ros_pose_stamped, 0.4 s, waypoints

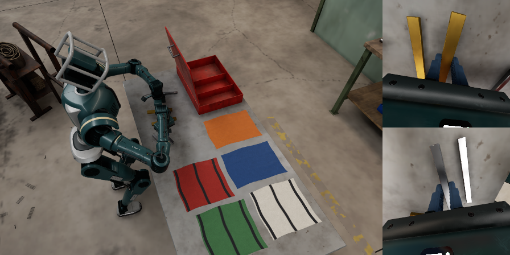R 368 -145 46, 0 -1 -100, -95 -31 0, 13. L 387 57 46, -1 0 -100, 22 98 0, 22. Base. Camera 213 -1114 1319, 19 59 -78, 94 -34 -3
right_pose: {position: {x: 0.3677, y: -0.1452, z: 0.0465}, orientation: {x: 0.809, y: -0.588, z: 0.002, w: 0.003}}
right_gripper: {position: 0.0134}
left_pose: {position: {x: 0.3867, y: 0.0573, z: 0.0462}, orientation: {x: -0.108, y: -0.994, z: 0.002, w: 0.005}}
left_gripper: {position: 0.0215}
base: {forward: 0.0000, left: 0.0000, turn_left: 0.000}

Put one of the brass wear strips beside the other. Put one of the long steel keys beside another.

right_pose: {position: {x: 0.3547, y: -0.1491, z: 0.0420}, orientation: {x: 0.814, y: -0.580, z: 0.002, w: 0.003}}
right_gripper: {position: 0.0000}
left_pose: {position: {x: 0.3916, y: 0.0346, z: 0.0428}, orientation: {x: -0.038, y: -0.999, z: 0.005, w: 0.002}}
left_gripper: {position: 0.0000}
base: {forward: 0.0000, left: -0.0001, turn_left: 0.000}
